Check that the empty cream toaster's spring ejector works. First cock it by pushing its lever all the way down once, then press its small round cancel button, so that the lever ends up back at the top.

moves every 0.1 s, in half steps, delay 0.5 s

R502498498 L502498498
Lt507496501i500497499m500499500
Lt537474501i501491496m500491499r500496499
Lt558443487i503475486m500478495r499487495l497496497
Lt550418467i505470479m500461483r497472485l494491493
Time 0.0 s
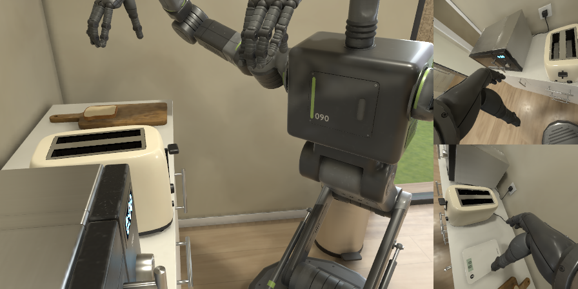C527 R437546477500600500438500422096t515488623i521606624m504606625r487607622l472604602e477549548 L516538402500600500563500578096t515512623i521394624m504394625r487393622l472396602e591510371

Lt510412453i505470475m500464479r496469480l490484486
Lt486438464i503484485r496479484l491484485
Lt480468480i501495495m501492492l494492492
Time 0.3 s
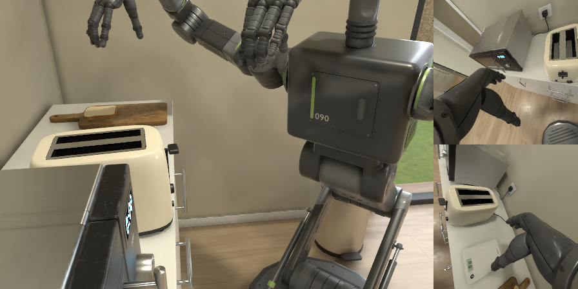C527 R437546477500600500437500422096t515488623i521606624m504606625r487607622l472604602e476549548 L516538402500600500563500578096t516511623i521394624m504394625r487393622l472396602e591510371

Lt488490495i501499498m501500500r499498498
Lt494502505i501509508m500524516r500511509l499501500
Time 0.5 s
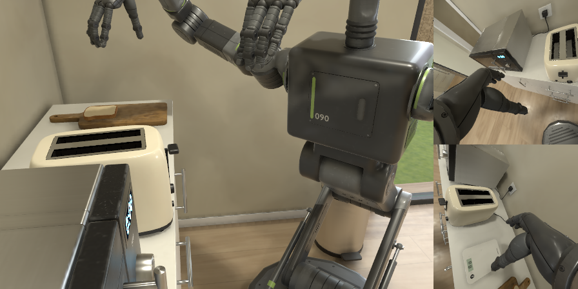C527 R437546477500600500437500422096t515488623i521606624m504606625r487607622l472604602e476549548 L516538402500600500563500578089t552489624i522385620m504384624r487388620l471395602e591510371

Lt492510513i502518514m500581518r503558521l502525513
Lt485517516i502523515m501606479r507598494l511566504
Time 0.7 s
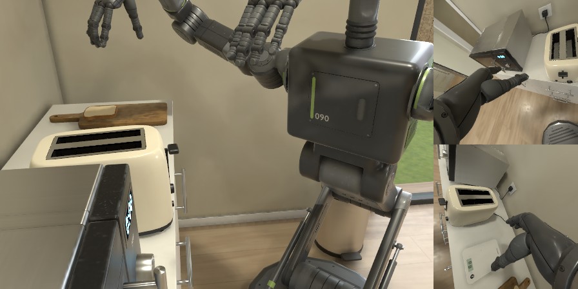C527 R437546477500600500438500422096t515488623i521606624m504606625r487607622l472604602e476549548 L516538402500600500563500578055t579430596i525365606m504356611r485366608l467389598e591510371

Lt479518511i502517510m501581443r507587452l517577471
Lt481512505m501533445r505545439l512551450
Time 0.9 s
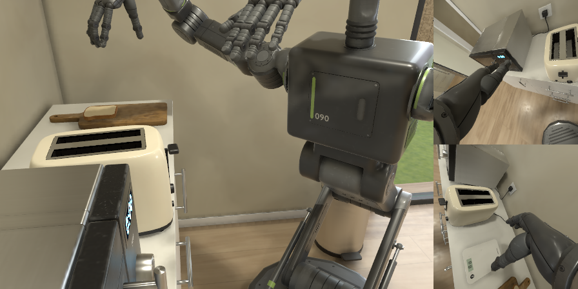C527 R437546477500600500438500422096t515488623i521606624m504606625r487607622l472604602e476549548 L516538402500600500563500578033t563401577i527359600m504348604r483358601l462381590e591510371

Lt491508504i500503501r501508462l507515460
Lt497503500i500501500m500499493l502499484
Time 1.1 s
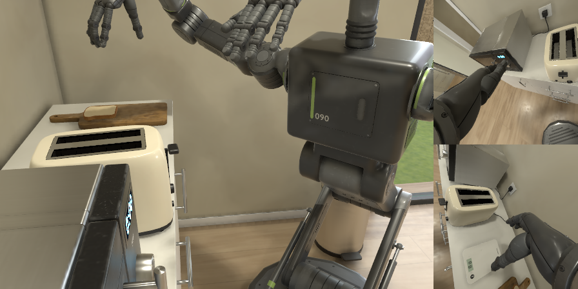C527 R437546477500600500438500422096t515488623i521606624m504606625r487607622l472604602e476549548 L516538402500600500563500578021t557400580i527366607m504363615r483365607l461384593e591510371

Lt500502500i500498499m500499497r500500496l501499495
L498508506500504502500r500500498e502496502
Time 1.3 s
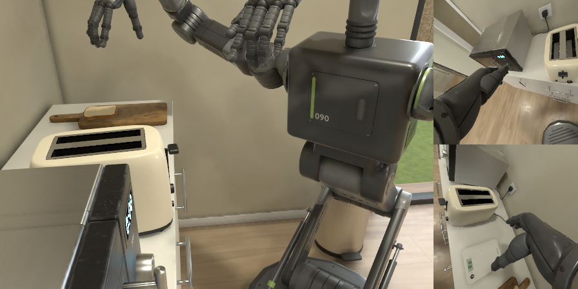C527 R437546477500600500438500422096t515488623i521606624m504606625r487607622l472604602e476549548 L516538402500600500563500578000t551408589i528380617m504427621r485417620l466412606e591510371

L491522514496512506500t500501500i501496498m500500499e508492504
L483540523493522512500e506498500
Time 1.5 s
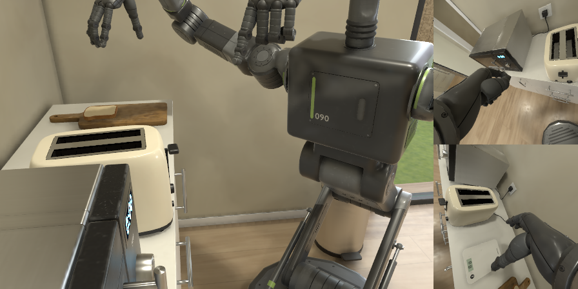C527 R437546477500600500438500422096t515488623i521606624m504606625r487607622l472604602e476549548 L516538402500600500563500578000t536418594i529390622m505461572r490463572l476464572e591510371

L477554531491528516500e494510492
L470562535491532518500e483520487
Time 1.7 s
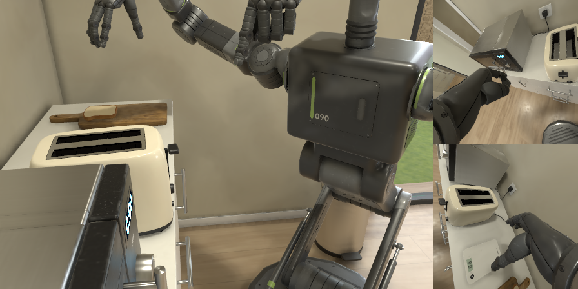C527 R437546477500600500438500422096t515488623i521606624m504606625r487607622l472604602e476549548 L516538402500600500563500578000t533421595i528393624m505460566r490463560l478463557e591510371

L468564537489534518500
L466566536489536518500
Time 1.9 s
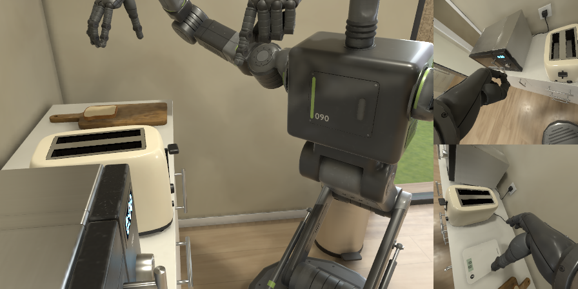C527 R437546477500600500438500422096t515488623i521606624m504606625r487607622l472604602e476549548 L516539402500600500563500577000t533421594i528393624m505459564r490463559l478463555e591509371

L464564536491536518500
L464564534491534518500
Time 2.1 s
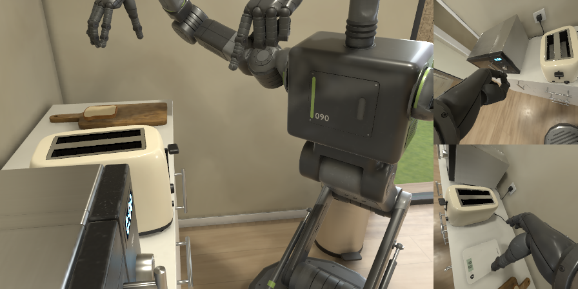C527 R437546477500600500438500422096t515488623i521606624m504606625r487607622l472604602e476549548 L513544405495600497570506571000t533422595i528394624m505460564r490463558l478463554e591510370

L467560530491534518500
L469556523489534518500
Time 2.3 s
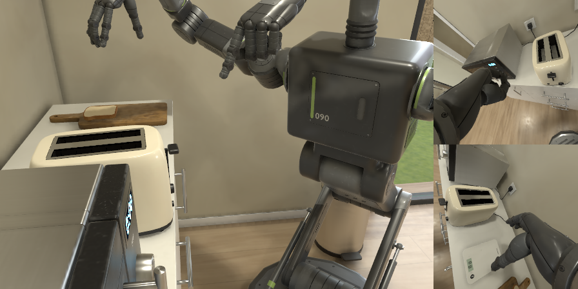C527 R438546477500600500437500422096t515488623i521606624m504606625r487607622l472604602e476549548 L511549408490599495575511565000t533422595i528394624m505460564r490463558l478463554e591511370

L473552513489534518500e479552471
L469560511493526514500e471554479
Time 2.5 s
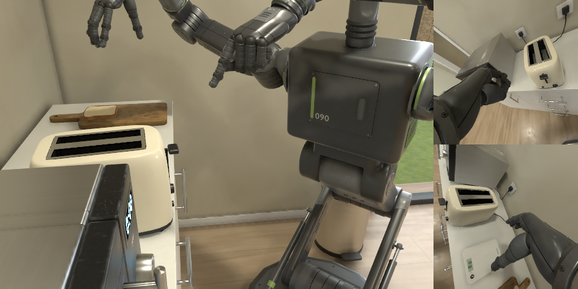C527 R437546477500600500438500422096t515488623i521606624m504606625r487607622l472604602e476549548 L506557412482598492583520551000t533422595i528394624m505460564r490463558l478463554e586515367

L463574514
L461578516500504502500
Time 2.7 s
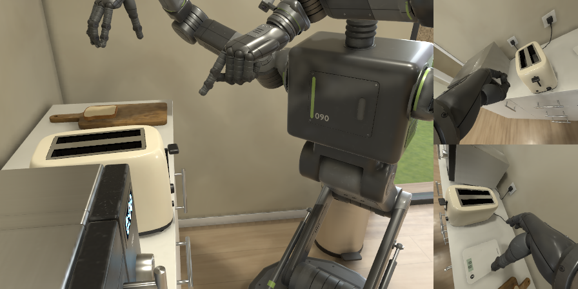C527 R437546477500600500438500422096t515488623i521606624m504606625r487607622l472604602e476549548 L503562415477597492587525543000t533422595i528394624m505460564r490463558l478463554e585517367

L469566511
L482540501
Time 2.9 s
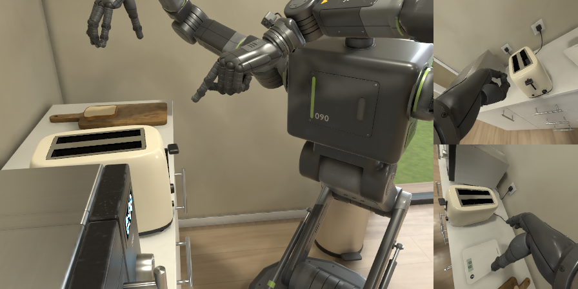C527 R437546477500600500438500422096t515488623i521606624m504606625r487607622l472604602e476549548 L499568418470595491590531532000t533422595i528394624m505460564r490463558l478463554e582521365

R504496498 L496516498
hold
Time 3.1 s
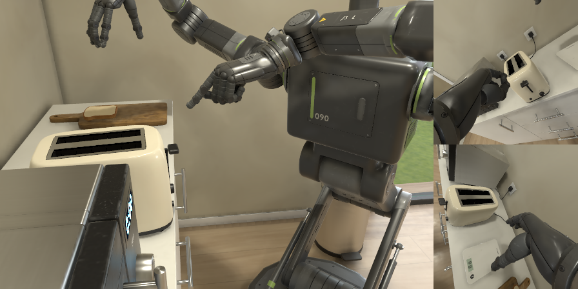C527 R438546477500600500438500422096t515488623i521606624m504606625r487607622l472604602e476549548 L496573419464593492591537522000t533422595i528394624m505460564r490463558l478463554e580526362

hold
L502498500
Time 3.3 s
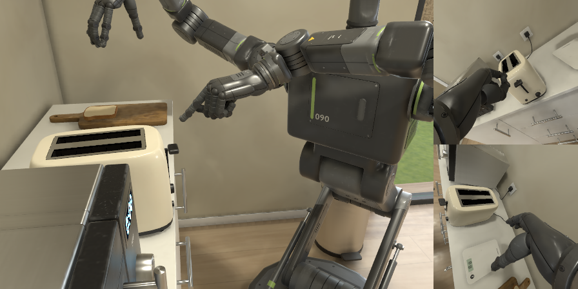C527 R437546477500600500438500422096t515488623i521606624m504606625r487607622l472604602e477549548 L492582421464593492591537520000t533422595i528394624m505460564r490463558l478463554e574531363

hold
hold
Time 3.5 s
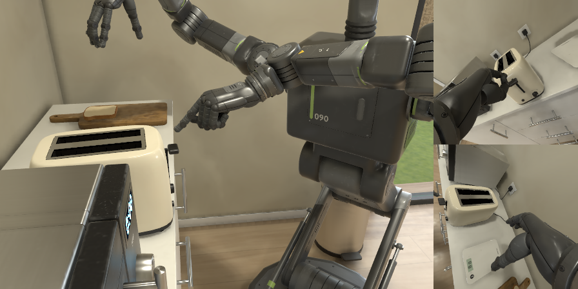C527 R437546477500600500437500422096t515488623i521606624m504606625r487607622l472604602e477549548 L489587421464593492591537520000t533422595i528394624m505460564r490463558l478463554e571535364

hold
L502496498
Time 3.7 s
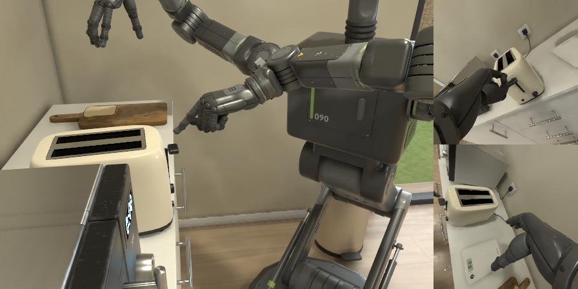C527 R437546477500600500438500422096t515488623i521606624m504606625r487607622l472604602e477549548 L489587421463593492591537520000t533422595i528394624m505460564r490463558l478463554e571535363

hold
hold
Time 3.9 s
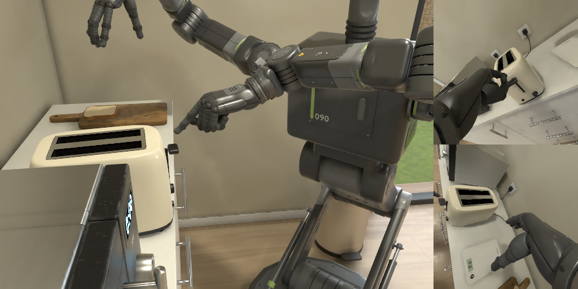C527 R437546477500600500438500422096t515488623i521606624m504606625r487607622l472604602e477549548 L489587421463593492591537520000t533422595i528394624m505460564r490463558l478463554e571535364

hold
L500518498
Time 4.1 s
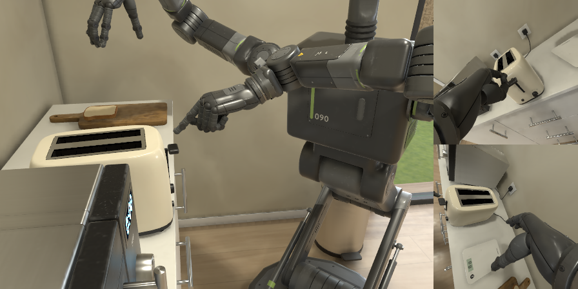C527 R437546477500600500437500422096t515488623i521606624m504606625r487607622l472604602e477549548 L489587421463593492591537520000t533422595i528394624m505460564r490463558l478463554e571535364

L496538498e484516505
L496554498
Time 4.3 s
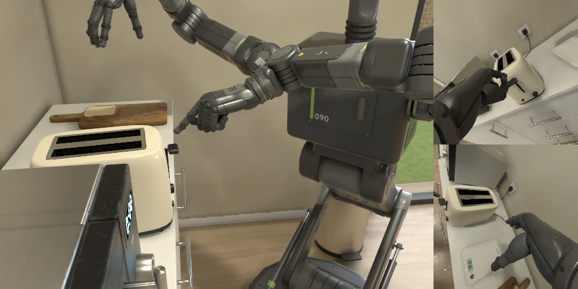C527 R437546477500600500438500422096t515488623i521606624m504606625r487607622l472604602e477549548 L489587421463593492591537520000t533422595i528394624m505460564r490463558l478463554e571535363

L496554498
L500556498
L502554498
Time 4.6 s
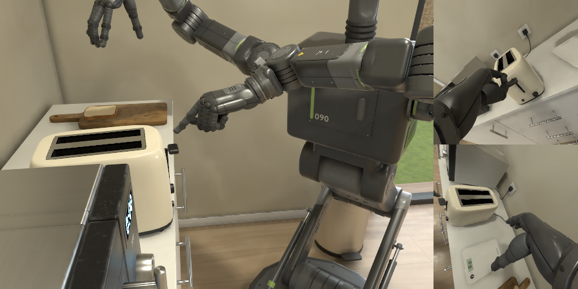C527 R437546477500600500438500422096t515488623i521606624m504606625r487607622l472604602e477549548 L489587421463593492591537520000t533422595i528394624m505460564r490463558l478463554e571535363

L504556498i500497498e482530505
L504556498i500497497e484530503
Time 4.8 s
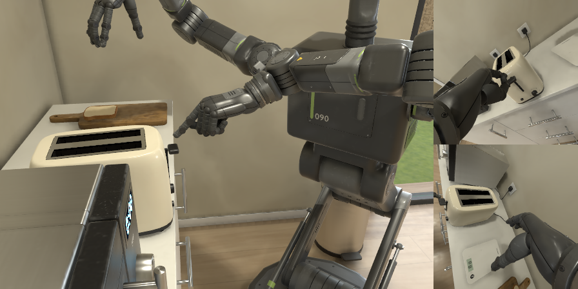C527 R437546477500600500438500422096t515488623i521606624m504606625r487607622l472604602e477549548 L489591421464593492591537520000t533422595i528394624m505460564r490463558l478463554e570537363

L502556500i500497497
L502556498i500499497e486552497
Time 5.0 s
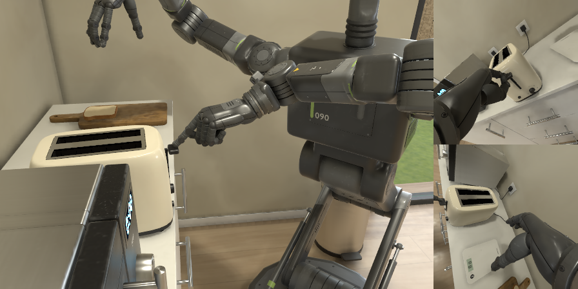C527 R437546477500600500438500422096t515488623i521606624m504606625r487607622l472604602e476549548 L488596421463593492591538520000t533422595i528393624m505460564r490463558l478463554e568540363

L502554498i500502498e488564495
L502548498i500505500e492556496
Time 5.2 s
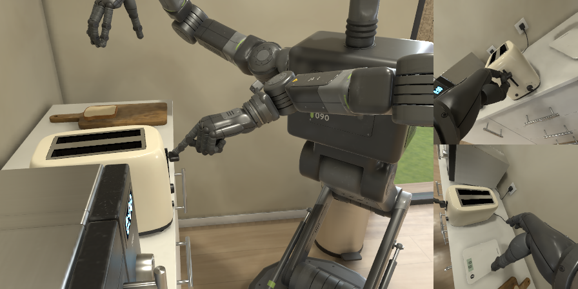C527 R438546477500600500438500422096t515488623i521606624m504606625r487607622l472604602e476549548 L488601421463592492590538520000t533422595i529393624m505460564r490463558l478463554e567544363

L500532498i500506502
L502508498i500504503
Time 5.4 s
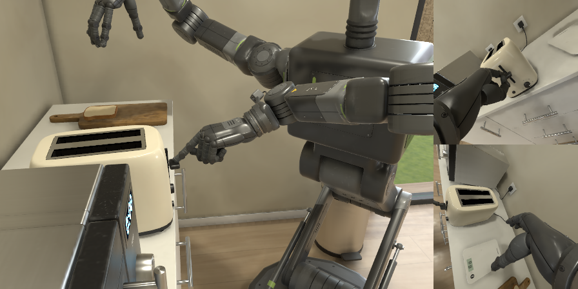C527 R438546477500600500438500422096t515488623i521606624m504606625r487607622l472604602e477549548 L488606421462592492590539520000t533422595i529389622m505460564r490463558l478463554e565546363

L508488498i501505504
L516470497i501506504
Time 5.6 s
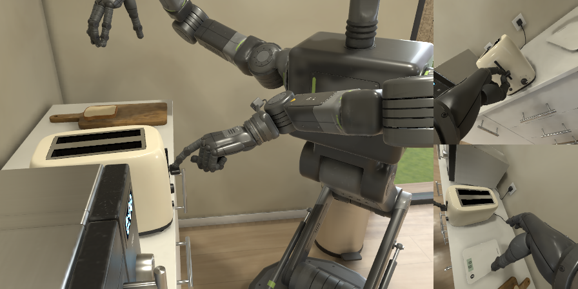C527 R438546477500600500438500422096t515488623i521606624m504606625r487607622l472604602e477549548 L488611421462592492590539520000t533422595i529385619m505460564r490463558l478463554e564551363

L533462489i500507503
L547466482i500503502e531470479
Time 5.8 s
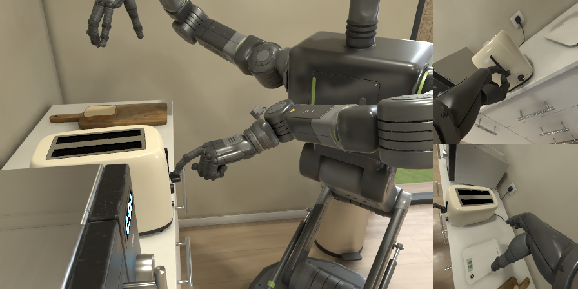C527 R437546477500600500438500422096t515488623i521606624m504606625r487607622l472604602e476549548 L488616421462592492590538520000t533422595i529387618m505460564r490463558l478463554e564557362

L551496476i500499500e531490477
L543528476e523514479
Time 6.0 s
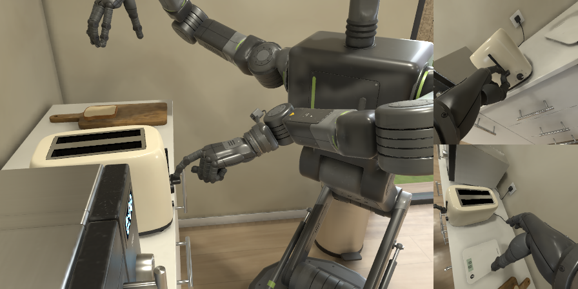C527 R438546477500600500438500422096t515488623i521606624m504606625r487607622l472604602e476549548 L488617421462592492590539520000t533422595i529386617m505460564r490463558l478463554e564558362

L525560481e507540488
L505570488e494550498
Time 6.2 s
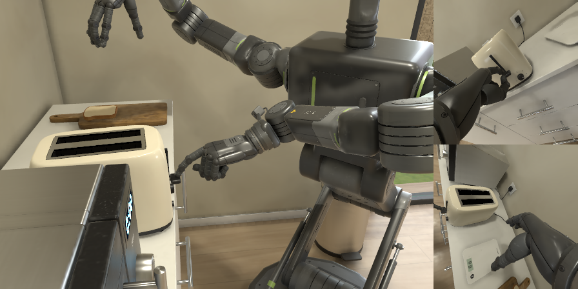C527 R437546477500600500438500422096t515488623i521606624m504606625r487607622l472604602e476549548 L490613421463593492590538520000t533422595i529390621m505460564r490463558l478463554e566555360

L484564493e486546505
L470550493e486536507
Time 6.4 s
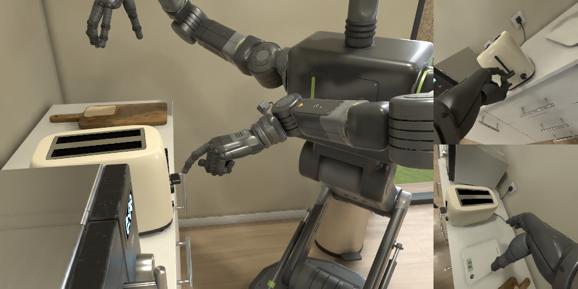C527 R437546477500600500438500422096t515488623i521606624m504606625r487607622l472604602e476549548 L494611420463593492590538520000t533422595i529392621m505460564r490463558l478463554e568554359

L464530490e486522509
L464514488e488510509
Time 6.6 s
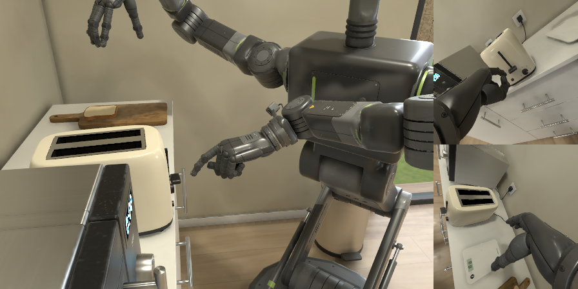C527 R438546477500600500438500422096t515488623i521606624m504606625r487607622l472604602e476549548 L499613417463593492590538520000t533422595i529391621m505460564r490463558l478463554e571555356

L478502493
hold
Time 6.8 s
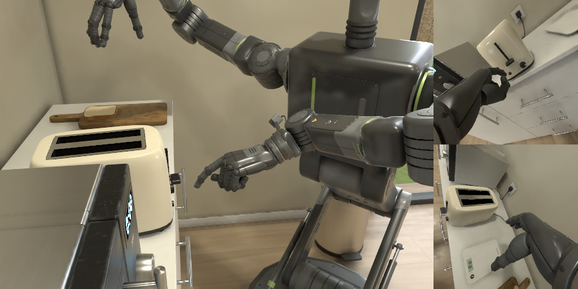C527 R438546477500600500438500422096t515488623i521606624m504606625r487607622l472604602e477549548 L499621416463593492591537520000t533422595i529390621m505460564r490463558l478463554e571560356

hold
L502498500
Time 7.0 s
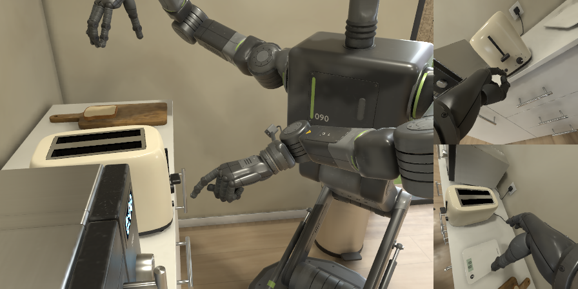C527 R437546477500600500438500422096t515488623i521606624m504606625r487607622l472604602e476549548 L496626415464593492591537520000t533422595i529390621m505460564r490463558l478463554e569564356

hold
L498500500
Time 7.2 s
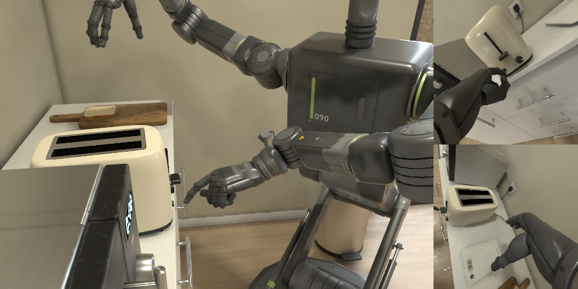C527 R437546477500600500438500422096t515488623i521606624m504606625r487607622l472604602e477549548 L492628414464593492591537520000t533422595i529390621m505460564r490463558l478463554e568565357

L490498498
L484498495
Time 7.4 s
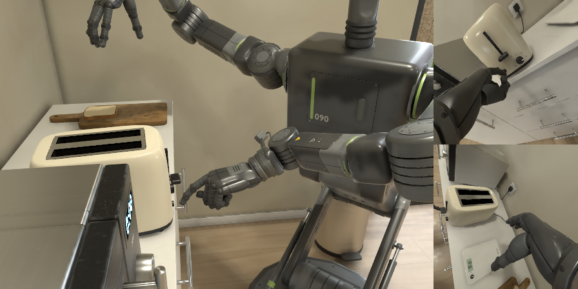C527 R437546477500600500438500422096t515488623i521606624m504606625r487607622l472604602e477549548 L491628414464593492591537520000t533422595i529390621m505460564r490463558l478463554e568565357

L480498493
L486498495
L492498498
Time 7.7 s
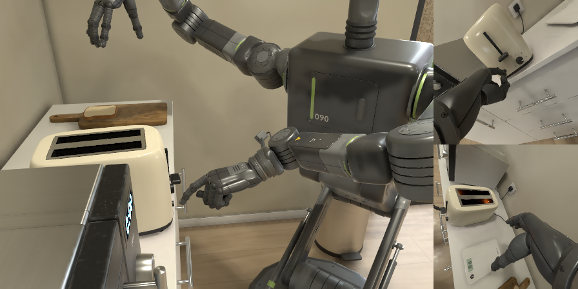C527 R437546477500600500437500422096t515488623i521606624m504606625r487607622l472604602e477549548 L491628414463593492591537520000t533422595i529390621m505460564r490463558l478463554e568565357

L510498500i499499500
L534498506
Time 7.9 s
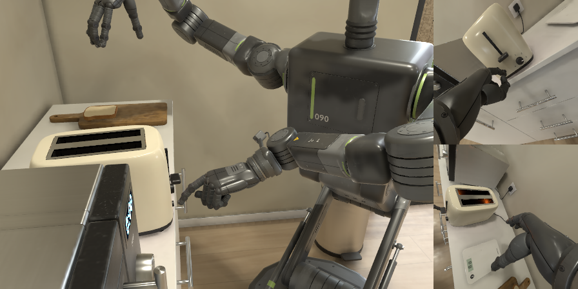C527 R437546477500600500437500422096t515488623i521606624m504606625r487607622l472604602e477549548 L490628414464593492591537520000t533422595i529390621m505460564r490463558l478463554e568565357

L556490501i500497499e519490487
L569478489i500499500e533478477
